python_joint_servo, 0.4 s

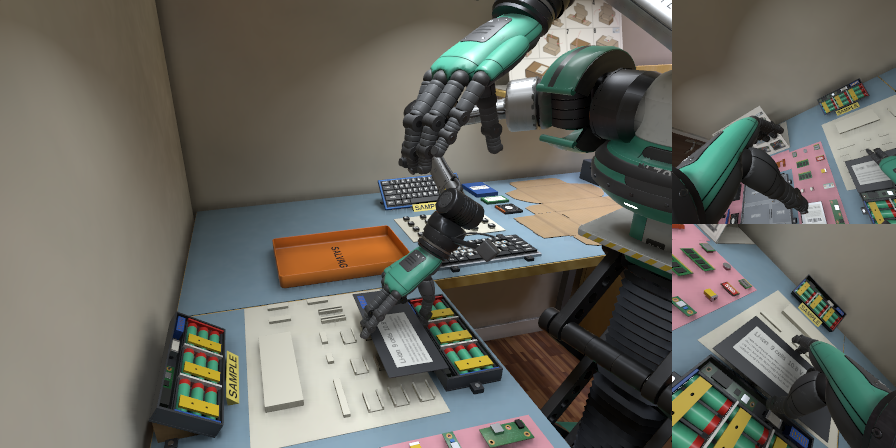R joints 78 56 -97 121 34 -70 84, 460 -156 54, -4 0 -100, 99 -10 -4, 96, tips 17 17 126, 25 134 107, 2 124 122, -10 40 66, -22 39 59. L joints 97 13 -56 91 53 -110 60, 519 -10 409, 0 0 -100, -100 0 0, 96, tips 15 12 123, 21 -106 124, 4 -106 125, -13 -107 122, -28 -104 102. Torso joints 261. Base. Camera 833 347 531, -39 -82 -41, -90 44 -3
right.servo_j([1.364, 0.976, -1.690, 2.118, 0.591, -1.228, 1.475])
right.gripper.move(0.096)
right.move_thumb(0.017, 0.017, 0.126)
right.move_index(0.025, 0.134, 0.107)
right.move_middle(0.002, 0.124, 0.122)
right.move_ring(-0.010, 0.040, 0.066)
right.move_little(-0.022, 0.039, 0.059)
left.servo_j([1.690, 0.233, -0.974, 1.587, 0.917, -1.927, 1.041])
left.gripper.move(0.096)
left.move_thumb(0.015, 0.012, 0.123)
left.move_index(0.021, -0.106, 0.124)
left.move_middle(0.004, -0.106, 0.125)
left.move_ring(-0.013, -0.107, 0.122)
left.move_little(-0.028, -0.104, 0.102)
torso.move(0.261)
base.move(0.000, 0.000, 0.000)

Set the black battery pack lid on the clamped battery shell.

right.servo_j([1.301, 1.016, -1.747, 2.371, 0.457, -1.387, 1.637])
right.gripper.move(0.083)
right.move_thumb(0.017, 0.027, 0.126)
right.move_middle(0.003, 0.117, 0.125)
right.move_little(-0.021, 0.039, 0.059)
left.servo_j([1.689, 0.233, -0.975, 1.586, 0.916, -1.926, 1.041])
